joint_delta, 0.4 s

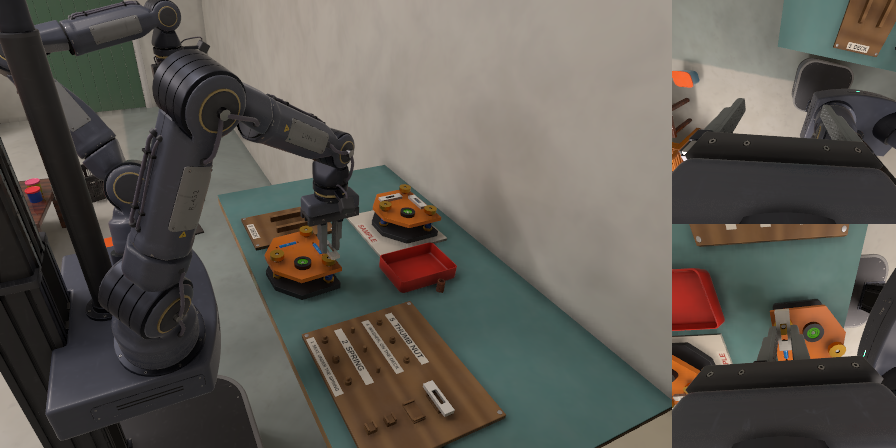R joints -35 26 -16 103 -14 60 116, 421 -101 105, 0 -1 -100, -100 -4 0, 18. L joints -3 -28 -12 104 -26 99 -7, 203 382 276, 0 0 -100, 10 -100 0, 110. Torso joints 430. Base. Camera 107 -821 663, 35 77 -54, 91 -40 2

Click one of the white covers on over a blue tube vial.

R464569541464509486574491 L500500500499500501500500 B500500500
